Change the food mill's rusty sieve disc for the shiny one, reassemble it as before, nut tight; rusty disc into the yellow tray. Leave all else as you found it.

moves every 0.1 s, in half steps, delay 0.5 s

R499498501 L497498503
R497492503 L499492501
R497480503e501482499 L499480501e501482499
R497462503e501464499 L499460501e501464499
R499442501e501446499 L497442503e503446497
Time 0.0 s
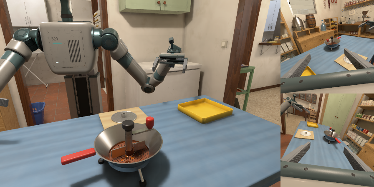C519 R391546356597524503507486401128e308570426 L529536441473523407404499527128e512584547

R497430503e501438496 L497430503e508438497
R499432501e500438494 L497432503e508438497
R499438501e500442497 L499438501e504442499
R499444501e500444500 L499444501e500446500
R497448503e501446501 L499448501e497446500
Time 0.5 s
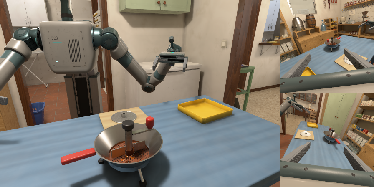C519 R391543355597524503507486401128e308568426 L530534440473523407404498527128e512582547

R497458503e501452504 L497456503e489452500
R497474503
hold
hold
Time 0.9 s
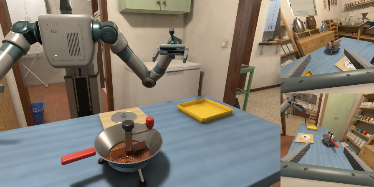C519 R391533355597524503507486401128e308558426 L529524441473523407404499527128e513572546

hold
hold
hold
B500500501
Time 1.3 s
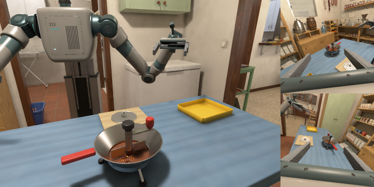C519 R391526356597524503507486401128e308550426 L529517441473523407404499527128e512565547

B502499510
B505497524
B509494541
B513493555
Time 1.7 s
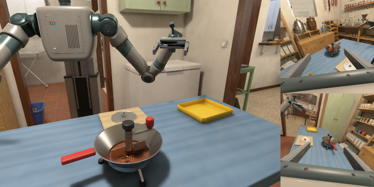C519 R391526355597524503507486401128e308550426 L530517441473523407404498527128e512564547

B515492565
B516492571
B516491573
B516491572
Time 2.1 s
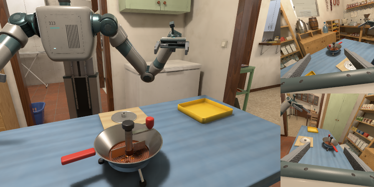C519 R398526355597524508511486402128e311550423 L533516446477523405403499523128e511564550

B515492565
B512494554
B509495539
B505497523
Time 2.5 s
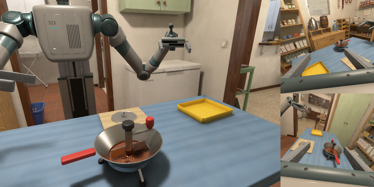C519 R428526353594524526530486405128e328550405 L543516467495524403400499504128e503564564

hold
hold
hold
hold
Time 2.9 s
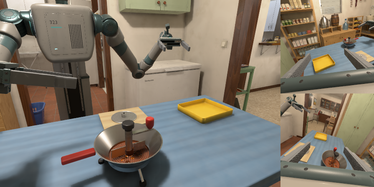C519 R456526356588524542546487412128e349550389 L549517489512524404401498487128e491564578

hold
R497518486497500511460 L487504476508504486460
R494536472492500523460 L477510449517508472460
R493558453486502537460 L463516413529516453460
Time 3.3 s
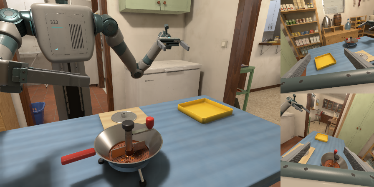C519 R459526357587524544548486413128e354550386 L549516492515523404401499484128e488564581

R490570442483504545460 L454522387538522442461
R490576436482504550462 L447524375543528436500
R488578435482504552500 L445526370545532432500
R487578434481504554500 L444526369546536433500
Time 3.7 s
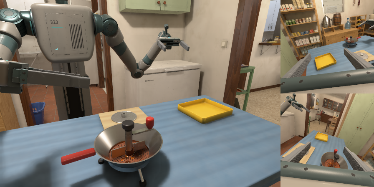C519 R459527356586526544548487413110e354549386 L549517491515525404401502485110e489564581

R485576435479506552500 L445526370545538435500
R485570438481506548500 L447524380541538442500
R485562444482506544500 L451522393536538446500
R485552452483504537500 L455518406532536453500
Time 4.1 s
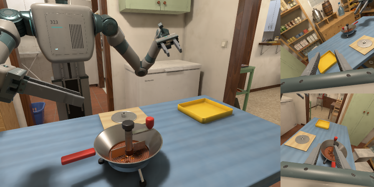C519 R458538347577549540550492414048e354541380 L542521473513539409406533501056e498560579

R488540463486504528500 L464516420527532462500
R491530472490504521500 L468514432525528469500
R493522479492504517500 L473512439521526473500
R493516482493502516500 L473512439522528474500e546482391
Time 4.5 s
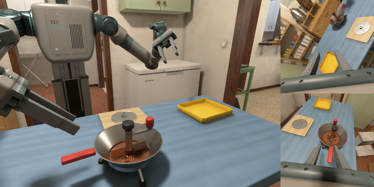C519 R457551337561572532549497413048e358530374 L533525452512555418426560529056e519545573

R493512487 L470514431522532472500e524530356
L465514421527536470500e516544327
L461514408528542466500e511530315
L452516394535550462500e508508301
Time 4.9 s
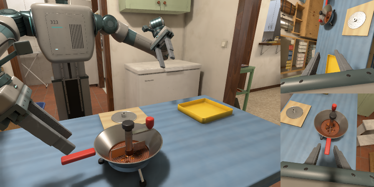C519 R455558331549583526547500412048e363523372 L528528439512565425447568551056e536527563

Re510504504 L447518383538558459500e500492295
R497498503 L444520375539564457500
L442520373539566460500e489450309
L442520373539570463500e483436323
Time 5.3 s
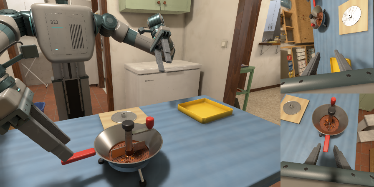C519 R455560329544587524547500412048e366520371 L523531428510573432468567567056e542527544

L444520375538570467500e476422333
L445520373538574470500e462428339
L445520373537574474500e455416346
L445520373535576479500e441414346
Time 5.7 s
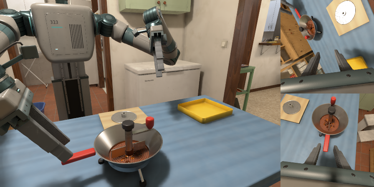C519 R455560329544587523547500412048e366521372 L516535409508583445506554584056e542527512

L445520373535576481500e424422349
L447520375534578486500
L447520377532576490500
L451518387530572493500
